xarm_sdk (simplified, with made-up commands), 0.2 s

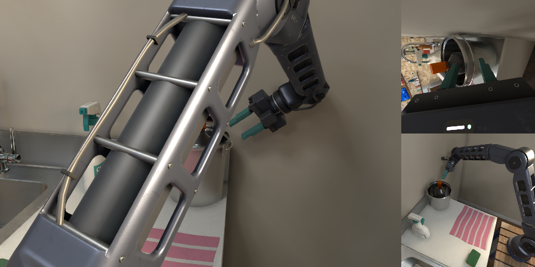R 928 -272 204, 16 75 -64, 26 -66 -71, 48. Camera 32 -256 497, 94 10 -33, 12 -99 3
arm.set_servo_cartesian([928.4, -272.3, 204.3, -132.1, -17.7, 3.3])
arm.set_gripper_position(370)

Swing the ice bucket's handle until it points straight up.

arm.set_servo_cartesian([929.9, -267.3, 199.1, -131.9, -17.6, 3.1])
